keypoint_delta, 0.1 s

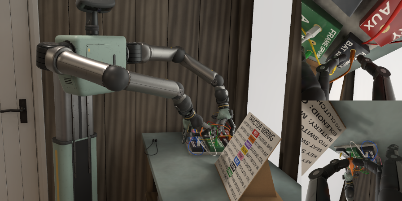R 242 457 1511, 44 77 47, -88 28 38, 5, tips 0 -14 128, 23 89 140, 0 9 131, -23 86 141. L 444 535 1791, 15 92 -35, 81 9 58, 24, tips 0 22 145, 23 -103 129, 0 -20 147, -23 -102 129. Base. Camera 606, 0 19 98, 100 -1 0

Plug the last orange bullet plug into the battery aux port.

R500500500495501502505498498t500504498i500505496m500496498r500500500 L499474504497502504505504509t500498500i500500500m500502500r500499500 B500500500
